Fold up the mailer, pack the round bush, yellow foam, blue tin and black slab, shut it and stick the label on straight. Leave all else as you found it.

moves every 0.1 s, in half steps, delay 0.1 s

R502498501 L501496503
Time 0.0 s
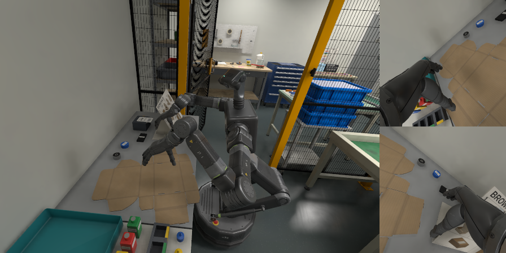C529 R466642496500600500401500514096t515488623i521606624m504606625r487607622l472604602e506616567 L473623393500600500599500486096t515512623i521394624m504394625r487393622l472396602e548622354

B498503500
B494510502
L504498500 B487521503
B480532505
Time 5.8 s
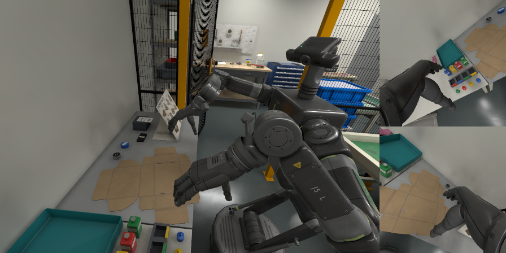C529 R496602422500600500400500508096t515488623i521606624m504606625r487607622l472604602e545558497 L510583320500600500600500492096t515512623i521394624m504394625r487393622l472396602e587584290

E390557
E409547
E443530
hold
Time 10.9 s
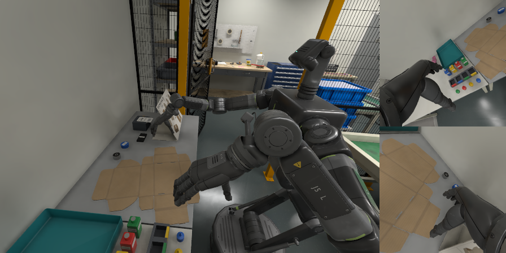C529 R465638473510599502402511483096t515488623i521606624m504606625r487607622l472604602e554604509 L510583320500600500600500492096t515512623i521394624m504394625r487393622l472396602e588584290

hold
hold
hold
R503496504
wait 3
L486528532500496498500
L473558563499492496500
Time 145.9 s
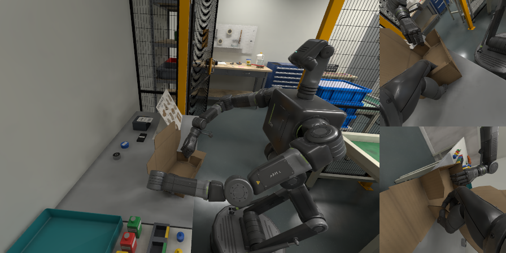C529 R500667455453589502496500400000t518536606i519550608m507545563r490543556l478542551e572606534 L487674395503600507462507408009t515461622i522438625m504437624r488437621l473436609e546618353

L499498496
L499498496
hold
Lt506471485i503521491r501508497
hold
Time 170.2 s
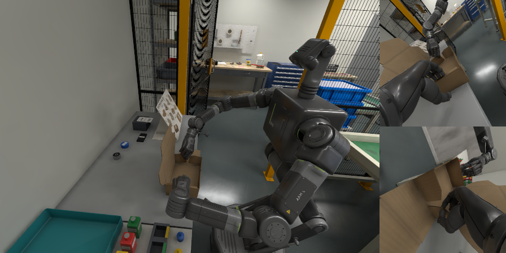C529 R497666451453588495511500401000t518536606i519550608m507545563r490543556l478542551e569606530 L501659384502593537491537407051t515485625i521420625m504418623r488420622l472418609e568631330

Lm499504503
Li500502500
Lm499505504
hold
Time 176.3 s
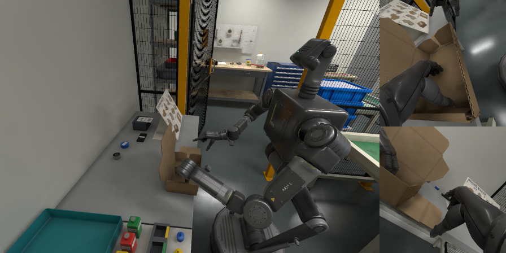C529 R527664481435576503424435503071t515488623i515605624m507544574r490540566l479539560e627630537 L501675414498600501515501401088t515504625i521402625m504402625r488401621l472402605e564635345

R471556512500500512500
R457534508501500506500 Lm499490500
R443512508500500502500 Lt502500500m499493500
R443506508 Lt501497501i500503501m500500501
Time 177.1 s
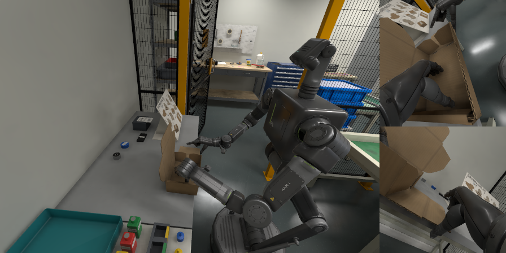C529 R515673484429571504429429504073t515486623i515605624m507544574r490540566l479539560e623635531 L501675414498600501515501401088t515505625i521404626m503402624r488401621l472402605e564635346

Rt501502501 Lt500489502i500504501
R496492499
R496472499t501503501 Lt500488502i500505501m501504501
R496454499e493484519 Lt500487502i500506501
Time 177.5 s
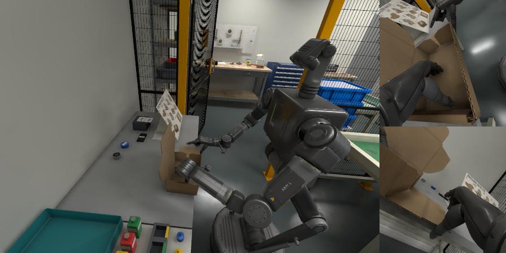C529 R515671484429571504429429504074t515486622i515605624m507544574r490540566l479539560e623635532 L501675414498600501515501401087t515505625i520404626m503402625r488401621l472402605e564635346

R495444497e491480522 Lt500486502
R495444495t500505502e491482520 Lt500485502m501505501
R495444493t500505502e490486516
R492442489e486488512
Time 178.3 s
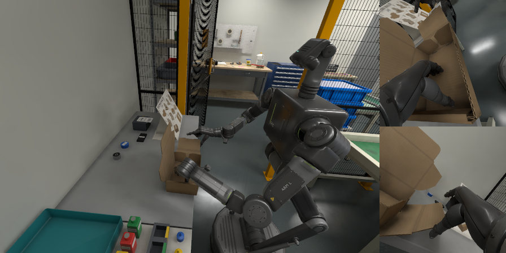C529 R514649478432573504427432504073t516486622i515605624m507544574r490540566l479539560e616631536 L501675414498600501516501401086t515504625i520404626m503401625r488401621l472402605e564635346

R478444443500500486500t499506502 Lt500487502m501505501
R476452435500500486500e425520458
R477464427500500486500e424524446
R479476422500500488500t500506501e430528435
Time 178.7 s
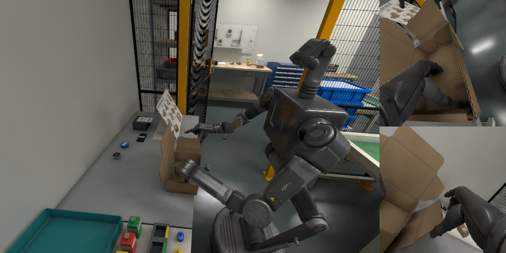C529 R511641468438578504422438505072t514487623i515605624m507544574r490540566l479539560e607634531 L500675414498600501516501401086t515504625i520404626m503401625r488401621l472402605e564635346

R478490420499500492500e441532428
R480502420499500494500t501504501
R484514419
R485524423t502500501
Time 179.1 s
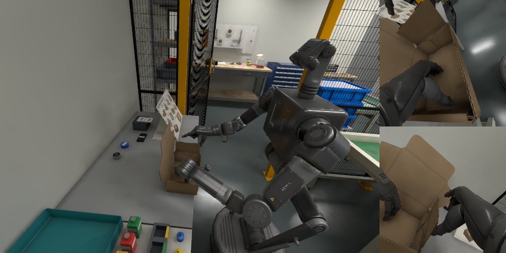C529 R508639454442581503419442505068t513492624i515605624m507544574r490540566l479539560e595639518 L500675414498600501516501401086t515504625i520404626m503401625r488401621l472402605e564635346

R488538431500498498500t503499501
R498528448t507499501
R519494481t509498500e503504492
R534464511499498496500t508497500e501492518
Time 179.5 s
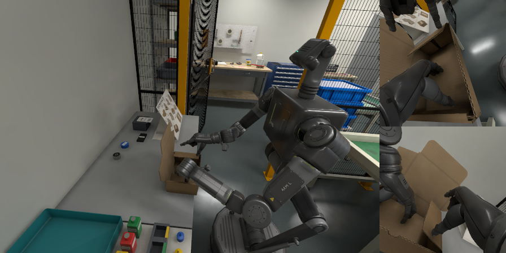C529 R508643442443582503418443504067t514492624i515605624m507544574r490540566l479539560e592644506 L500675414498600501516501401086t515504625i520404626m503401625r488401621l472402605e564635346

R532454524500490488500t505495499
R520460523499482480500 Lt500486502
R511462519500474474500t498498499 Li501506501
R508472515501476476500t496500500
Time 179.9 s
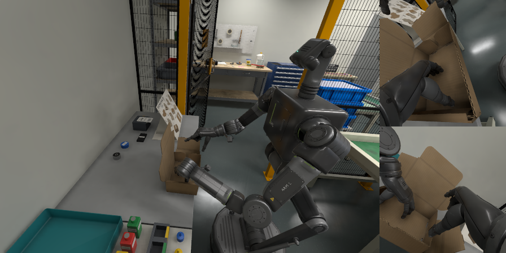C529 R513636446450587499413450497072t519488623i515605624m507544574r490540566l479539560e590641511 L500675414498600501516501401086t515503625i520404626m503401625r488401621l472402605e564635346

R503482508t497500500
hold
hold
R498500498
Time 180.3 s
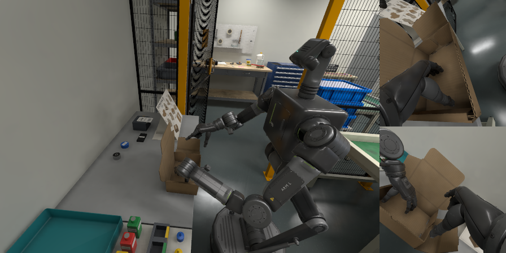C529 R515633447458590495410457490072t515488623i515605624m507544574r490540566l479539560e587637516 L500675414498600501516501401086t516503625i520404626m503401625r488401621l472402605e564635346

Lt500485502i500507501
Ri501500500m499499504r500500501
Ri503501500m499503520r500496509l500500502
Ri505501500m498525542r498509538l501499523
Ri505501500m498549545r496542554l497520545
Rm499557529r497561544l491554542
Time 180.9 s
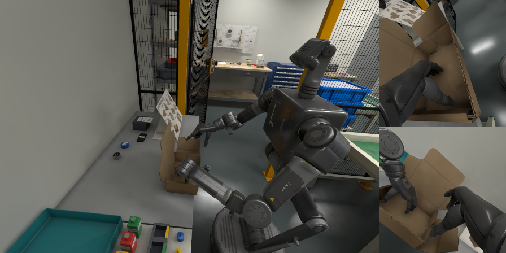C529 R515633447458590495410457490074t515488623i518606624m505547597r490537580l480537566e587637515 L500675414498600501516501401086t516503625i520404626m503401625r488401621l472402605e564635346

Rm500535509r499550518l492563519
Rm500519500r501527501l496542500
Rr501515498l500519494
R498500502500498498500t500502501i500493502m500498500r500503498l501494502 L505524495t500481502i500510501m501507501r500506500l500505502
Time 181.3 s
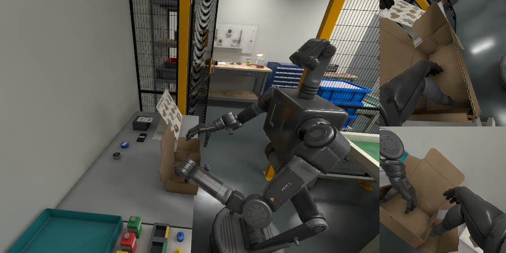C529 R515633447458590495410457490096t515488623i521606624m504602626r487597623l471598606e587637515 L500675414498600501516501401086t516503625i520404626m503401625r488401621l472402605e564635346

R501502520503486493500t500507502i500488502m500489500r500493499l501491504 L505492495t501466500i500518501m501511501
R504504542506472489500t499511501i500485501m500488500r500490499l500494503 L505454495t502454496i500524500m501514500
R506506556508462487500t499513501i500489500m500488500r500489500l500495502 L504416497t502460494i500519499m501511499r500503500
R511504561508460487500i500491499m500488500r500488500l500491501 L502394500t503469486i500525494m500519498r500506500l500505502
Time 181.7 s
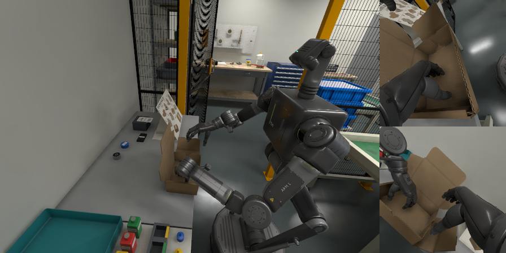C529 R515634450462592493410461481086t515493624i521594626m504595625r488596622l472593608e589633522 L501672413500600499515499401044t516475626i520421627m504411625r488407621l472406607e564634345

R515504561508460485500i500489500m500488500r500488500l500490501 L502402488500506500500t498512501i501506499m500505501r500502500l500507502
R515504559506460485500t500504498i500490500m500494500r500490500l500495500 L502418473500512500500m500502501r500506500l500512501
R512504555506460485500t500508499i500495500m500495500r500495500l500497500 L499448450500522500500m500502501r500510500l500513500
R510504555506460485500t500510500i500497500m500496500r500497500l500498500 L498474432500532500500t499508502m500509500r500512500l500511500
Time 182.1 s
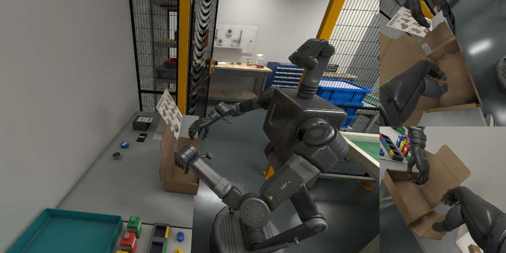C529 R518636462473596490415472455062t515504625i521581626m504582625r488582622l472583609e594619539 L501654411499600499512500401023t516466623i521435625m504422625r488411621l472415610e559628342

R510504557508460485500t500503500i500497500m500498500 L498504430500530498500t501494498i500504499m500502499r500513500l500511500
R510506555508460485500t501514499i500491499m500494499 L498526446502522498500t502477493i499512497m500503499r500513500
R506508554503460490500t500503500i500501500m500499500 L499544468t500502500i500499500m500504500r500502500l500502500
R499510549497460494500t501509499i500498499m500498499 L500554486500504500500t499509502m500504500r500503500l500501500
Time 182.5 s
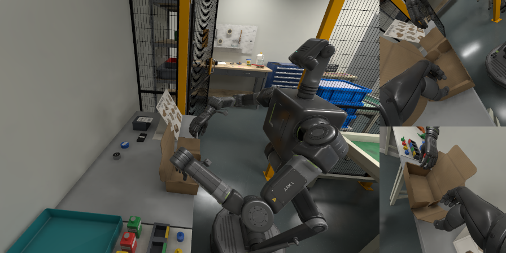C529 R520637474487599489430483431043t515517624i521574625m504577625r488579622l472581609e599604550 L500654399500600500492500400012t516460621i521440624m504427625r488429621l472430609e559625336

R490510544490462501500t500497500i500505500m500502500 L502558498m500504501r500503500
R486512542487460506500 L502556502m500502500
R482514541483460509500 L502538500
R481512539483462510500
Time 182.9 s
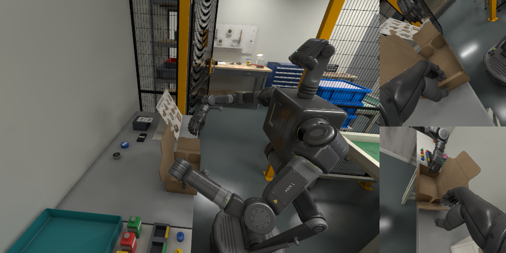C529 R518639482490598481447479418045t515517624i521577625m504578625r488579622l472581609e600603550 L500664398500600500492500400026t515473624i521433625m504432625r488432622l472430609e561628337

R483516535481466511500
R486520530477470511500
R493530519471480512500
R497540510466492513500 L502500498
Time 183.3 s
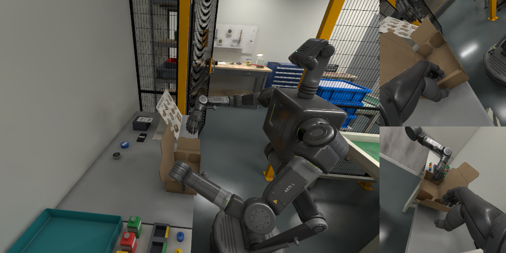C529 R515642488489593466470464412048t515516624i521578625m504578625r488579622l472581609e598609547 L500666398500600500492500400026t515474624i521433625m504432625r488433621l472430609e561628337

R503546504462498514500
R504548501461500512500
R503556493471500508500
R500566484e493538469
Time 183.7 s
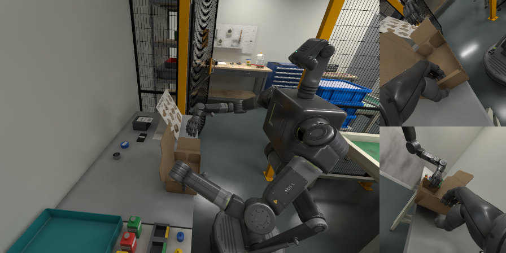C529 R514650489483581443477441423048t515515624i521578625m504578625r488579622l472581609e600619542 L500666398500600500492500400026t515474624i521433625m504432625r488433621l472430609e561628337

R499550482496500503500e493520481
R501524490
hold
hold
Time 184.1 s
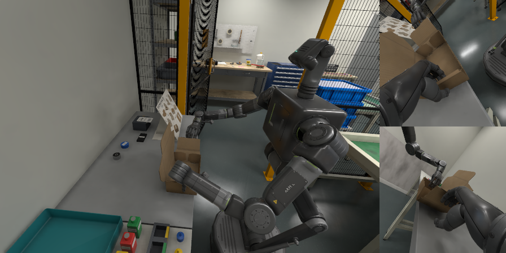C529 R514659487481576438478435427048t515515624i521578625m504578625r488579622l472581609e600624537 L500666398500600500492500400026t515474624i521433625m504432625r488433621l472430609e561628337

hold
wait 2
R504494497
hold
hold
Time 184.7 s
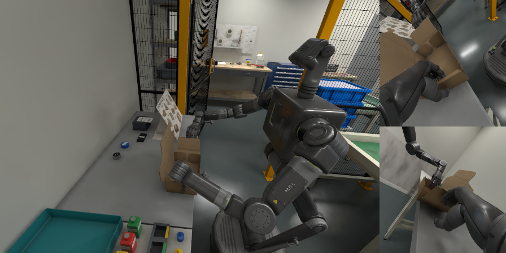C529 R514659487482576438478436427048t515515624i521578625m504578625r488579622l472581609e600624538 L500666398500600500492500400026t515474624i521433625m504432625r488433621l472430609e561628337

hold
R501494494 Lt500497500i500502500m500503500r500503500l500504500
R500492488 Lt500496500i500504500m500505500r500505500l500505500
R500490486 Lt500496500l500505500
R500490484 Lt500496500i500504500m500505500r500505500l500505500
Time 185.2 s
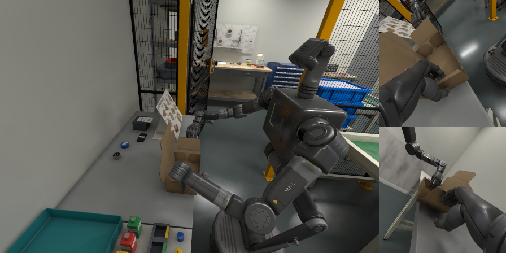C529 R514659486481576438478436427048t515515624i521578625m504578625r488579622l472581609e600624538 L500666398500600500492500400022t515472624i521435625m504435625r488435622l472433609e561628337

R500490484 Lt500497500i500504500m500505500r500505500l500505500
R499488482502500500500 Lt500497500i500504500m500505500r500505500l500505500
R499478466514500496500 Lt500501500i500504500m500505500r500505500l500506500
R497468448525500492500 Li500504500m500505500r500505500l500506500
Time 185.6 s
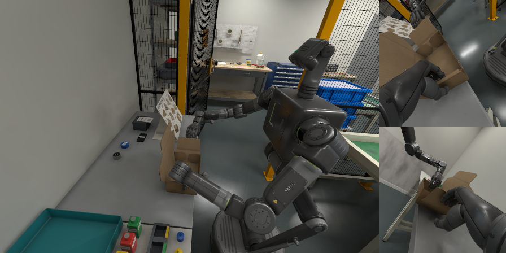C529 R514657483482577438478436427048t515515624i521578625m504578625r488579622l472581609e600624538 L500666398500600500492500400013t515468624i521440625m504441625r488441622l472439609e561628337

R494460432535500491500 L502500500i500504500m500505500r500505500l500506500
R494460428539500488500 L502502498i500505500m500505500r500505500
R493462424541500488500 L502504498i500505500m500504500
R493470422541500488500 L502502498i500505500m500500499r500499500
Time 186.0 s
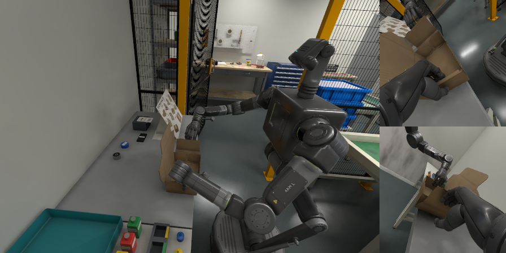C529 R512651471488590459474457413048t515515624i521578625m504578625r488579622l472581609e591616540 L500666398500600500492500400010t515471624i521445625m504447626r488447622l472446609e561628337

R492482418539500488500 Lt501491498i500503499m500501499r500501499l500503500
R492496418539500488500 Lt502477493i499508496m500504498r500503499
R491510424537500491500m500501500e420482453 Lt504466486i499513492m501508496r500504498
R494520432535500491500 Lt504466484i499515492m501509495r501505498l501503499
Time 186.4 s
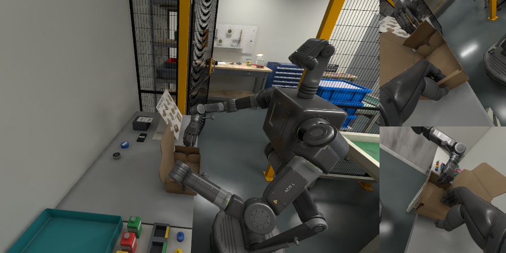C529 R511649459495598481472480406047t515515624i521578625m504578625r488579622l472581609e580613535 L500667398500600500492500400006t515469624i521449625m504448625r488448622l472448610e561628337

R497528450525502494500 Lt504466484i498516492m501510495
R499530464516502496500i500503501 Lt504466485
R499524482 Ll502503499
Ri500503501
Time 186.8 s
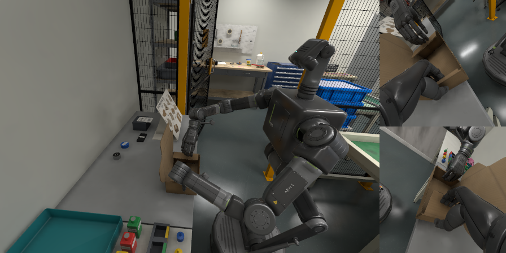C529 R510654449500600499471499404047t515515624i521576625m504579625r488579622l472581609e570612527 L500667398500600500491500400004t515467624i520449624m505448625r488448621l472449610e561629337

hold
Ri501502500
hold
hold
R498512498500496500500
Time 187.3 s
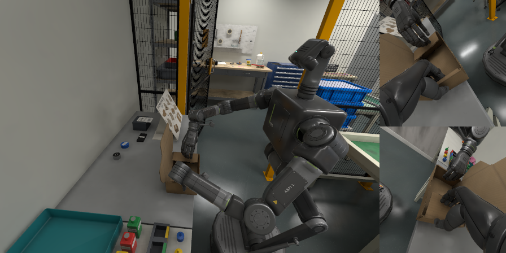C529 R510655448500600500471500404048t515515624i521579626m504579625r488579622l472581609e569612526 L500667398500600500491500400004t516467624i521449624m505448625r488448621l473449610e561629337

R492526497500492500500
R492536499i500501500
R497536505i499500500
R501528504i499499500r500498500l500498500
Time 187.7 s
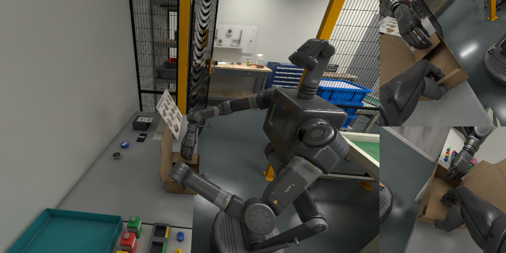C529 R508658448500600500474500403052t515512624i522580626m504578625r488579622l472581609e568613524 L501667398500600500491500400004t516467624i521449624m505448625r488448621l473449609e561629337

R502512502t500508500i499496500m500500501r500495500l500495500
Rt501513499i500493499m500498500
Rt501514498
Rt501512499m500496500r500498500l500498500 Li498515493
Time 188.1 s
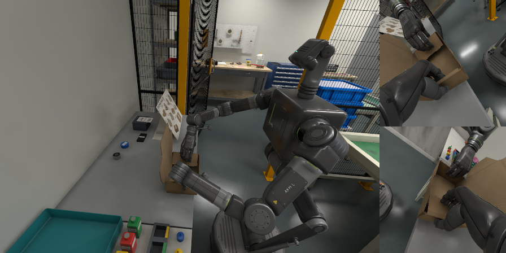C529 R508662449500600499475500403046t515515624i521574625m504578625r488575622l472577609e569615524 L500667398500600500491500400004t516467624i521449624m505448625r488448621l473449609e561629337

Rt500508499i500500501m500497500r500497500l500498500
Rt500505500i500502501
R502500498500498500500t500507499i500501500r500499500
R496504501500494500500t502521496i500493498m500494499r500497499
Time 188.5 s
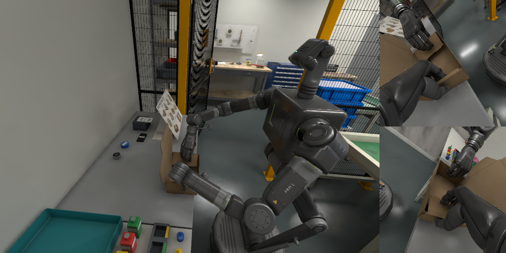C529 R508662449500600500475500403045t515516624i521574625m504578625r488574622l472575609e569615524 L500667398500600500491500400004t517467624i525449625m505449625r488449621l473450609e561629337

R490508503500490500500t503536490i500485496m500491498r500495499
R487512506500488500500t504542485i499482495m500488497r500494499
R486514504500486500500t503537486r500494499
R488518500500486500500t503534486i499485495m500489497r500496499l500494500 Lt501465484m500507497l499501500
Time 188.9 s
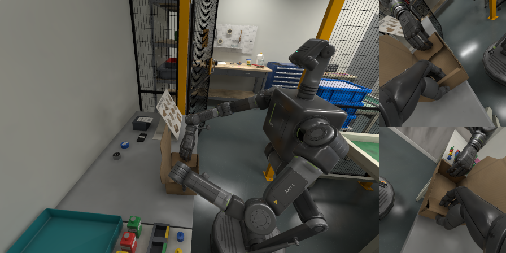C529 R507663450500600500480500402025t516527622i521564623m504570624r488570621l472575609e568614523 L500667397500600499492499400004t517468624i525450624m505450624r488450621l474451609e561629337

R491520495498486500500t502527490i500486496m500491498r500496499l500492500
R495526493498488500500t502521493i500492498m500496500r500498500
R499536494500490500500t501516496i500496500m500500501
R499542496502492500500t500510498i500501501m500502502
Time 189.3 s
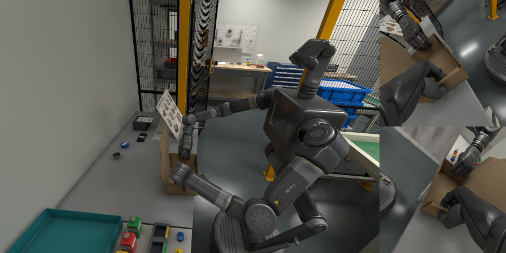C529 R505664451500600499488499401012t517534621i520559622m504562622r488565620l472568609e566615521 L500667396499600499492499400004t517469625i525450624m505451625r488451620l473452609e561629337

R502546498t500504500i501504502m500504502r500501501
R502540500500498498500t500501500i501504501m500503501
R504534501t501500500i500503501m500503501
R504522501t501499501i500503501
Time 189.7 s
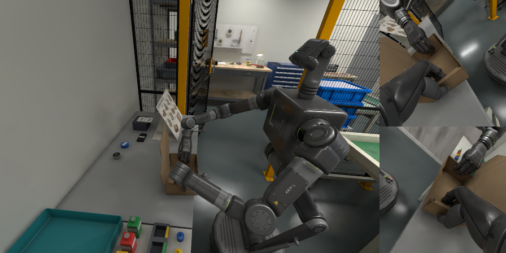C529 R504670451500600500492500400021t515529623i521564624m504567624r488567621l472567609e566617518 L500667397500600500492500400004t517469624i525450624m505451625r488451620l473452609e561629337

Rt501500500r500501500
Rm500501500 Lt500464483i494515492r500501500
Rt500503500i500499500m500498500r500499500l500498500
Rt500505500i500498500r500499500
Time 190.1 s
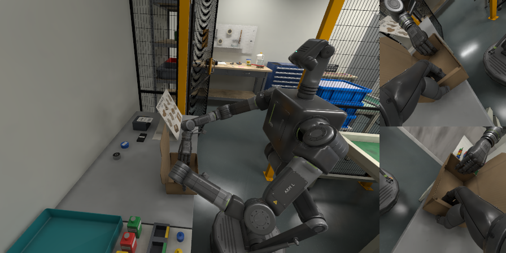C529 R504673451500600500492500400027t515525624i521567625m504569625r488568621l472567609e567618518 L500667398500600500492500400004t517468624i525449625m505450625r488451621l473452609e561629337

Rt501510498i500496499m500497499
Rt502519495i500492498m500496499r500498499
R502500502500502500500t503531488i499485495m500492497r500496499 Li495516492m500508496r500503499l501501499
R502500502t505539482i499481493m500489496r500495499
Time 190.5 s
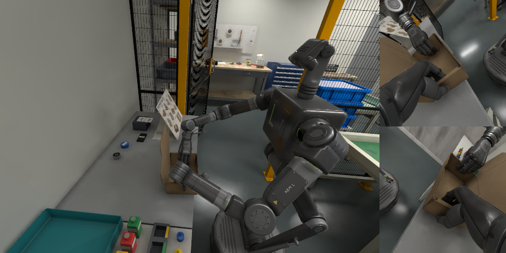C529 R504673451500600500492500400024t515527624i521565625m504567625r488567621l472565609e567618518 L500667398500600500492500400004t517468624i524449625m505450625r488450621l473451609e561629337

R504500501
R504500501500502500500t505536482i500482493m501490497r500495499l501498500
R504496497498504500500t504532484i500485494m501492498l500496500 Lt500464483l502500500
R503496495i500486495r500497500
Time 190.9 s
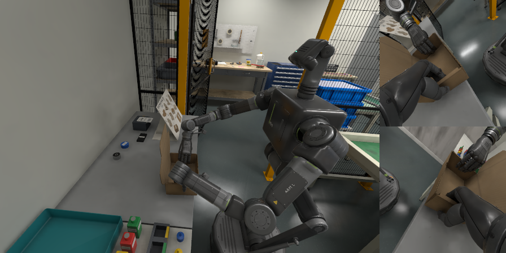C529 R505674453501600501491501400004t516538621i520557622m504559622r488562620l472564609e568618519 L500667397500600499492499400004t517469624i524450624m504450625r488451621l473452608e561629337

R504498497t504530485i499485495m500492498l500497500
R504498499500502500500t504531484i499484494m500491497r501497499
Rr501496499l501497499 Lt500464483i495516492r501503499l499500500
hold
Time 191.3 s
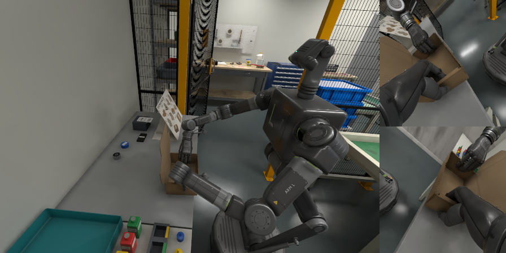C529 R505674453501600500489500401004t516538622i522556623m504558623r488561621l472562609e568618520 L500667397500600500492500400004t517468624i524450624m504450625r488451621l475451609e561629337

Ri497485493r500497499
Li497515492l501501500
hold
hold
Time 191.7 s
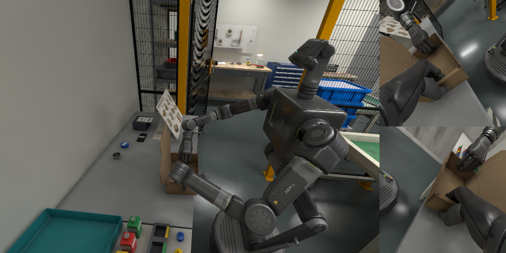C529 R505674453501600500489500401004t516538622i520556623m504558623r488560620l472561609e568618520 L500667397500600500492500400004t516468624i524450624m504450625r488451621l474451609e561629337

R488502484498502502500 L488498488500502500500i494517491
R477506467498504502500 L472498472500504500500
R467506454500506502500 L460498459500506500500
R467506452500508500500 L458498460i497516492m501508495
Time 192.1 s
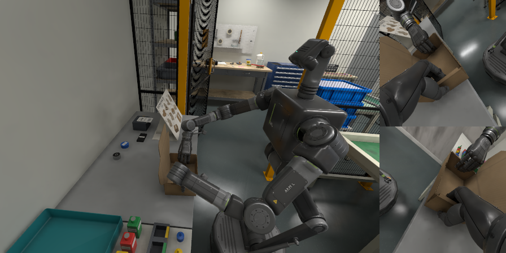C529 R503674450500600499488500401004t516538622i520556623m504558623r488560620l472561609e565618515 L497667394499600499490499400004t516468624i523449624m504450625r488451621l474451609e559626338

R467506454500508500500 L458498460500506500500
R469506456500506500500i500486494m500491496r500497499l501499500 L458498464i499514493
R474506461500506502500 L465498469500504500500i502512495
R481506468 L474498475500504500500
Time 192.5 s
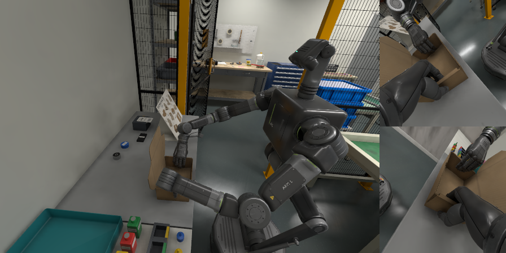C529 R496674442501600500484500401004t516538622i520556623m504558623r488560620l472561609e560618507 L489667386500600500487500401004t515468624i522449624m505450625r488450621l474451609e554621339

R489506481 L486498486i496516492m500508496l500501499
R497506490500502500500
Li498515493
Li501512494
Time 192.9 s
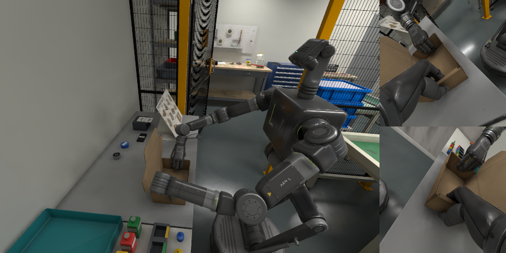C529 R494674439500600500483500401004t516538622i520556623m503558623r488560620l473561609e559618505 L486667383500600500485500401004t515468624i519449624m504449625r488450622l473451609e552620340

hold
R501510496t504531484m501490495
R501514496
R502518498 Li499514494r500504498l500501500
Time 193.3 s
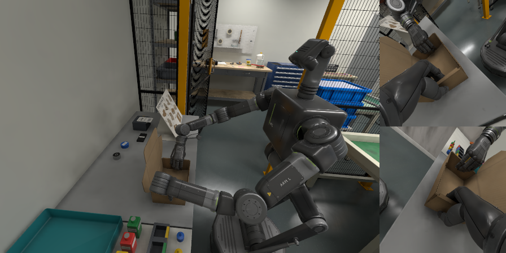C529 R494674439500600500483500402004t515538622i520555623m504557623r488560620l473561609e559618505 L486667383500600499485499401004t515468624i521449624m504449625r488450622l473451609e552620340

Rt505533482i500485493m501493497
hold
hold
R502514498t502518493i500492497m500497499r500499500l500499500e500498498 Li500513494r501505498
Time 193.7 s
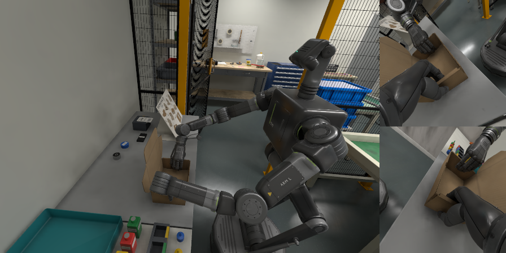C529 R494674439500600500483499401003t516538622i519555623m504557623r488560620l473561609e559618505 L486667383499600499485499401004t514468624i520449625m504449625r487450621l472451609e552620340

R502510498t499500500i501500500m499500500r500499500l499500500
R501504496t500499500i500501500m500501500r500501500l500501500
R501498496t500499500i500502500m500502500r500502500l500502500
R502492498t501500499i499503500m500503500r500503500l501503500
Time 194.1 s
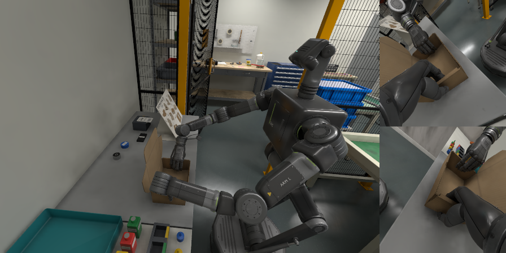C529 R494675438500600500482500402009t515533623i520556623m504558623r488560620l472562609e559617505 L486667383500600500485500401004t515468624i521449625m504449625r488450622l473451609e552620340

Rt501500499i500503500r500503500l500503500
Ri500501500
R502494500t501502499
hold
